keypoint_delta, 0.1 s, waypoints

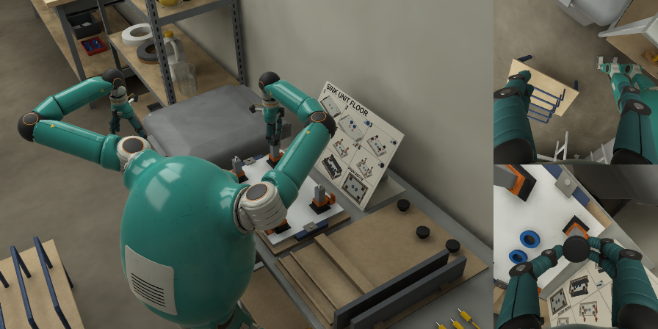R -8 1146 1521, 0 100 1, 30 -1 95, 33, tips 0 -26 145, 12 25 146, -12 24 146. L -526 1082 1515, 0 100 0, 84 0 -54, 126, tips 0 75 145, 12 -74 147, -12 -74 147. Base. Camera 2158, -6 64 77, 100 9 0

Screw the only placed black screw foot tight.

R500500500494500519507500481t500515495i500488497m500488497 L500500500 B500500500
